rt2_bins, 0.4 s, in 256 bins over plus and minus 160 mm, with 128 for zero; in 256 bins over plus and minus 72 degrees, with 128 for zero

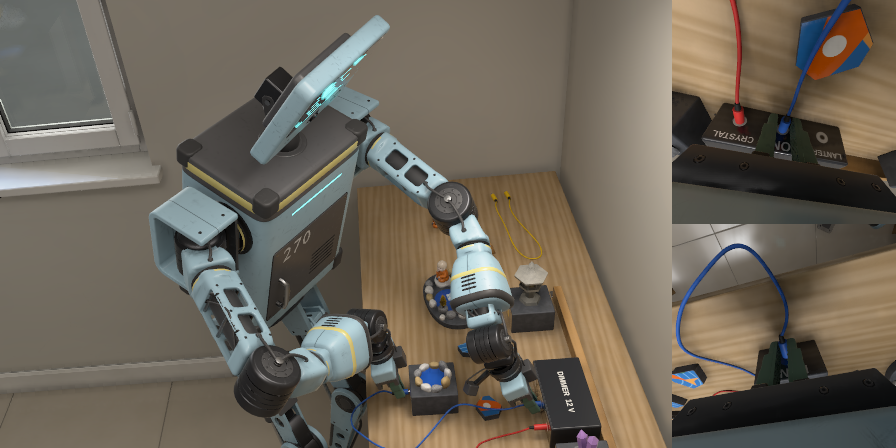R 365 -78 37, 22 17 -96, -61 80 0, 11. L 623 41 35, 36 27 -89, -61 79 0, 19. Base. Camera 1082 -1034 1398, -53 60 -60, 80 60 -10

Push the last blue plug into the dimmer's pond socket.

0 127 128 128 128 128 128 255 127 127 132 128 128 128 195 128 128 128
